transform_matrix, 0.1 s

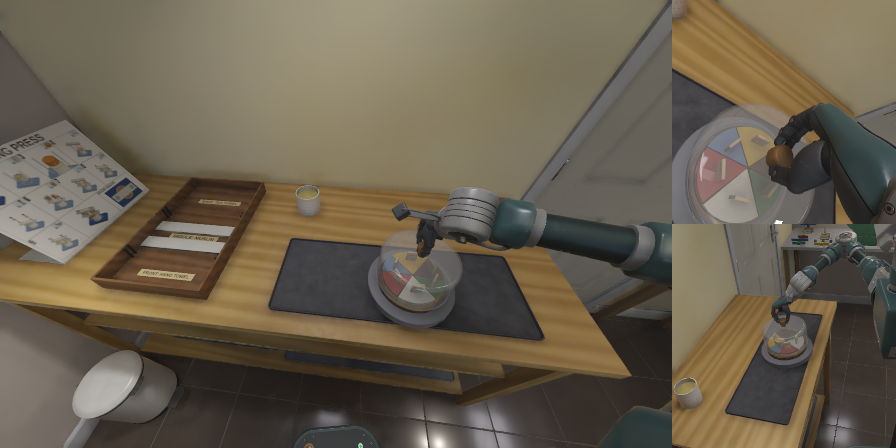R 478 -255 1156, -4 0 -100, 96 -28 -3, 24, tips 15 27 124, 23 64 125, 6 67 126, -10 43 56, -22 42 51. Base. Camera 134 -11 1599, 70 -4 -71, -7 -100 0
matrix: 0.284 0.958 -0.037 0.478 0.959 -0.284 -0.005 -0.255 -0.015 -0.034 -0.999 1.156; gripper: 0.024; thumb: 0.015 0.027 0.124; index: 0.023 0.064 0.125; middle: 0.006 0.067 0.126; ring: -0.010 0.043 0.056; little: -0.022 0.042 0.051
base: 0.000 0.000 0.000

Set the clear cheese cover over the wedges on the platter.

matrix: 0.284 0.958 -0.036 0.477 0.959 -0.284 -0.005 -0.255 -0.015 -0.033 -0.999 1.147; gripper: 0.010; thumb: 0.017 0.047 0.118; index: 0.022 0.054 0.123; middle: 0.006 0.056 0.122; ring: -0.010 0.042 0.056; little: -0.021 0.042 0.051
